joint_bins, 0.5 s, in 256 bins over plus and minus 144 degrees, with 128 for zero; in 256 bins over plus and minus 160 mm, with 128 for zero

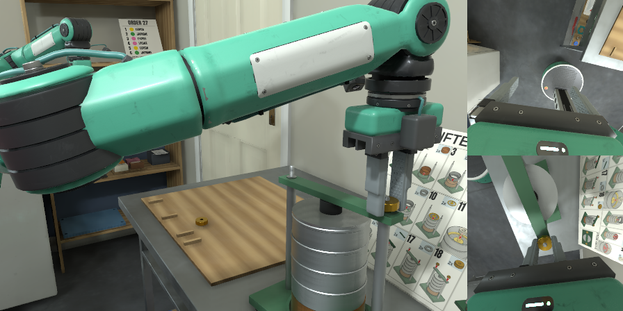R joints 111 73 -98 63 -90 103 -95, 555 -709 232, 0 0 -100, 100 -8 0, 26. L joints 113 69 -83 129 115 -106 64, 389 307 275, 0 0 -100, 0 -100 0, 110. Torso joints 548. Base. Camera 163 -1005 419, 49 83 -26, 86 -51 -2

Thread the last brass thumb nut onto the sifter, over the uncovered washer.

129 128 129 128 128 130 129 98 128 128 128 128 128 128 128 255 128 128 128 128
